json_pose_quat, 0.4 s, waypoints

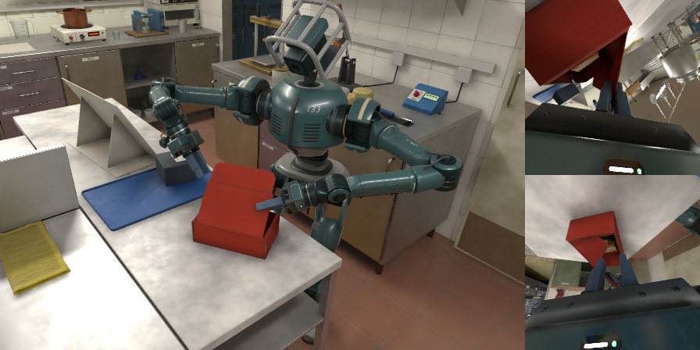R 467 -138 160, 3 60 -80, -98 -13 -13, 26. L 496 78 126, 46 -83 -32, 69 10 72, 7. Base. Camera 1304 500 751, -77 -40 -50, -48 88 3
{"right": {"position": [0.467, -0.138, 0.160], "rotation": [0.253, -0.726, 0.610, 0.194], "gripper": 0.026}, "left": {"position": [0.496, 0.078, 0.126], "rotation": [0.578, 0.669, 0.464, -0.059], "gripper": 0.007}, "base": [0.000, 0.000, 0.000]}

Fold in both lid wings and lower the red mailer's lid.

{"right": {"position": [0.455, -0.128, 0.209], "rotation": [0.243, -0.749, 0.614, 0.043]}, "left": {"position": [0.496, 0.078, 0.124], "rotation": [0.576, 0.668, 0.466, -0.062], "gripper": 0.000}}
